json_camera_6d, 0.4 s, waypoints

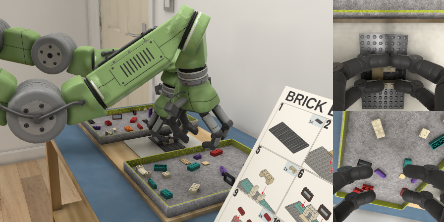R 75 67 809, 14 87 48, -78 -20 59, 35, tips 18 -26 131, 18 25 130, -18 25 130, -18 -25 130. L 2 81 1060, -10 86 50, 90 -14 42, 0, tips 18 8 130, 18 -5 130, -18 -13 128, -18 15 130. Base. Camera 425, 1 -95 -31
{"right": {"position": [0.075, 0.067, 0.809], "rotation": [-0.604, 0.458, -0.652, -0.785, -0.200, 0.587], "gripper": 0.035, "thumb": [0.018, -0.026, 0.131], "index": [0.018, 0.025, 0.130], "middle": [-0.018, 0.025, 0.130], "ring": [-0.018, -0.025, 0.130]}, "left": {"position": [0.002, 0.081, 1.060], "rotation": [-0.435, -0.486, 0.758, 0.895, -0.143, 0.422], "gripper": 0.000, "thumb": [0.018, 0.008, 0.130], "index": [0.018, -0.005, 0.130], "middle": [-0.018, -0.013, 0.128], "ring": [-0.018, 0.015, 0.130]}, "base": [0.000, 0.000, 0.000]}

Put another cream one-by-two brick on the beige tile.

{"right": {"position": [0.076, 0.068, 0.810], "rotation": [-0.604, 0.457, -0.653, -0.785, -0.200, 0.587], "gripper": 0.035, "thumb": [0.018, -0.026, 0.131], "index": [0.018, 0.025, 0.131], "middle": [-0.018, 0.025, 0.131], "ring": [-0.018, -0.025, 0.131]}, "left": {"position": [0.003, 0.078, 1.059], "rotation": [-0.432, -0.493, 0.755, 0.895, -0.137, 0.424], "gripper": 0.015, "thumb": [0.018, 0.017, 0.130], "index": [0.018, -0.017, 0.130], "middle": [-0.018, -0.017, 0.130], "ring": [-0.018, 0.018, 0.131]}, "base": [0.000, 0.000, 0.000]}
